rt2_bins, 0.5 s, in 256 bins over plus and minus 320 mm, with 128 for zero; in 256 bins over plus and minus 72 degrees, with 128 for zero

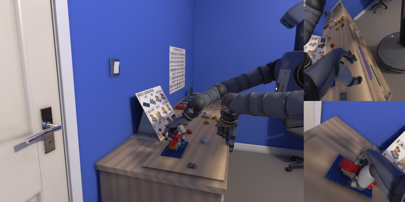R 600 101 55, 1 6 -100, 99 -15 0, 16, tips 17 25 107, 18 67 108, 6 45 63, -10 43 56, -22 42 51. L 359 202 99, 0 0 -100, 5 100 0, 51, tips 15 -14 124, 23 -80 126, 6 -80 126, -10 -40 66, -22 -40 59. Base. Camera 496 1068 440, 21 -96 -18, -98 -21 -1

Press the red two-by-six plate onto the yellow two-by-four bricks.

0 129 128 129 128 128 128 207 128 123 129 127 134 130 128 128 128 128 128 128 128 128 128 128 128 128 128 128 128 119 128 128 128 128 128 128 128 128 128 128 128 128 128 128 128 128 128 128
